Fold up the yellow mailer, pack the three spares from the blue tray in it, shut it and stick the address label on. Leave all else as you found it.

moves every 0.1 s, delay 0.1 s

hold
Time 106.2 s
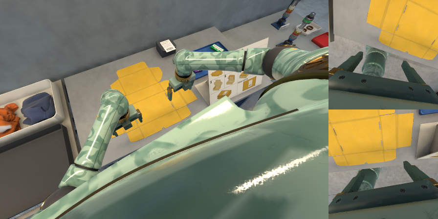C562 R520658356501600500584499555110e580577329 L459657312500600500584500554110e441603241 E467563

Le495499501
Le488497504
Le484495505
hold
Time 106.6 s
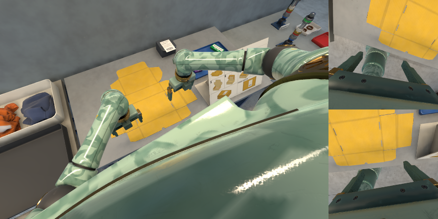C562 R520658356501600500584499555110e580577329 L459658312499600500584500554110e439602242 E467563

R500499499 L500499499
hold
hold
hold
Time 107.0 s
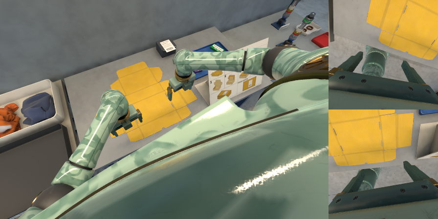C562 R520658356501600500584499555110e580577329 L459657312499600500584500554110e436602243 E467563

hold
B500497496
B498489485
B496479473
B495473465
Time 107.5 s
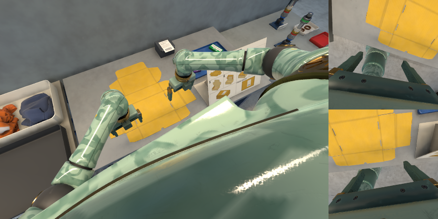C562 R520658356502600500584499555110e584577329 L460658312500600501584500554110e440602244 E467563

B495472464
B496477469
B498487482
hold
